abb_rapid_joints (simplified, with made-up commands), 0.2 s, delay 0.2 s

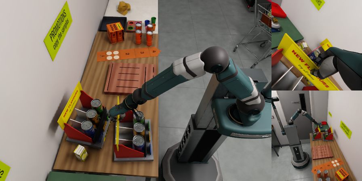R joints 92 37 101 3 -8, 47 -621 1177, -9 -4 -100, 8 -100 4, 10, tips 15 34 124, 24 59 126, 7 59 125. Torso joints 890. Base. Camera 587 -505 2110, -62 -2 -78, -2 100 -1
MoveAbsJ [92.2,37.3,100.7,2.7,-8.3], v10, fine, tool0;
g_MoveTo 9.6;
Set_thumb [15.3,34.0,124.4];
Set_index [23.9,58.7,125.6];
Set_middle [6.8,58.6,124.8];
Set_torso [889.5];
Set_base [0.0,0.0,0.0];

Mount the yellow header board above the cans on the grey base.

MoveAbsJ [92.2,34.1,101.2,5.4,-8.3], v100, fine, tool0;
g_MoveTo 30.0;
Set_thumb [15.2,20.7,124.3];
Set_index [23.9,72.6,125.6];
Set_middle [6.7,72.9,125.3];
